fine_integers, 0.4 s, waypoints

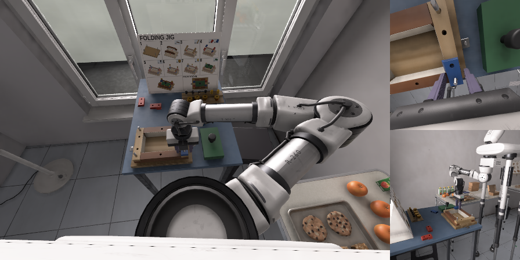R 533 52 64, 0 0 -100, 11 -99 0, 42. Base. Head 1 55. Camera 242 2 619, 58 1 -82, 2 -100 0
53269,5221,6413,-31353,-1750,8,4195,0,0,0,223,9578

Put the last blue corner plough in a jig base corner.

55826,4036,9583,-31394,253,16,4195,3,10,0,226,9577
